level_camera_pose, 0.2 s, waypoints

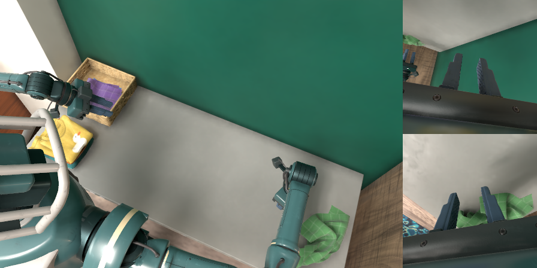R 308 992 313, 5 100 -2, 73 -3 68, 36. L -254 888 573, 74 66 9, -13 0 99, 25. Base. Camera 1911, 4 88 48, 100 -5 0
R577748328505600498573497568036 L436722393574566509487500599025 B500500500

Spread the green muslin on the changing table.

R586750321506600498564498577036
